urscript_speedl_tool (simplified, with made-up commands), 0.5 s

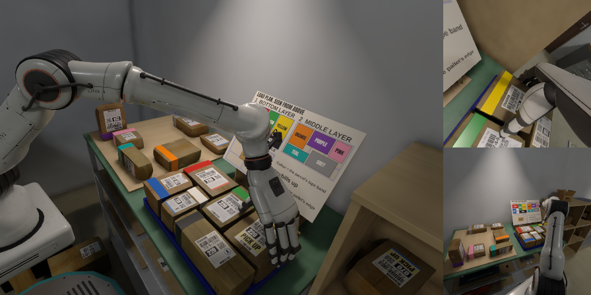R 152 511 447, -14 98 12, 64 18 -75, 136, tips 21 -16 175, 30 147 177, 6 150 178, -18 150 172, -40 147 146. Base. Camera 625, 4 51 86, 100 -8 0

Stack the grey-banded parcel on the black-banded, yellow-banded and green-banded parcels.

speedl(in_tool([0.000, -0.001, -0.055, 0.00, 0.00, 0.00]), a=5)
rq_move(1)
set_thumb([0.000, 0.000, 0.000])
set_index([0.000, 0.002, 0.000])
set_middle([0.000, 0.000, 0.000])
set_ring([0.000, 0.000, 0.000])
set_little([0.000, 0.000, 0.000])
set_base([0.000, 0.000, 0.000])
